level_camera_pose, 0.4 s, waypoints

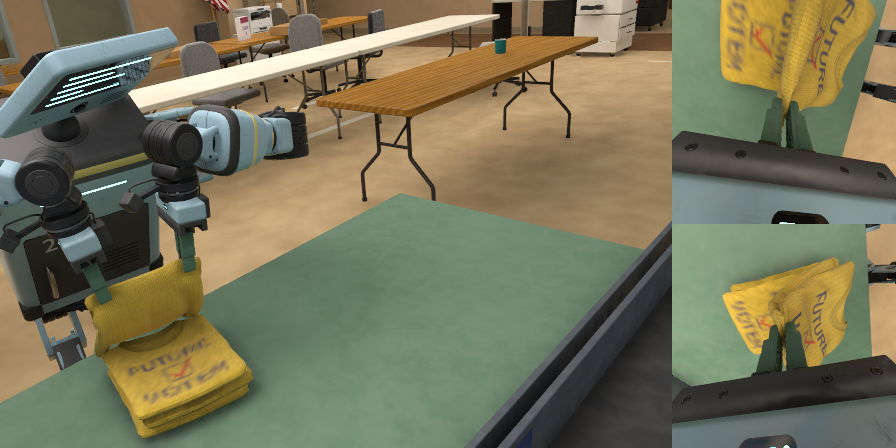R -419 438 793, 9 99 8, -56 -1 83, 6. L -300 437 872, -9 100 -4, -55 -2 83, 7. Base. Camera 1453, -4 41 91, 99 10 0
R395609448509599508444499583006 L425609468491600496445498583007 B500500500

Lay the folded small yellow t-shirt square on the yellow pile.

R406632433501598520445484582004 L435632452483598509446483582005
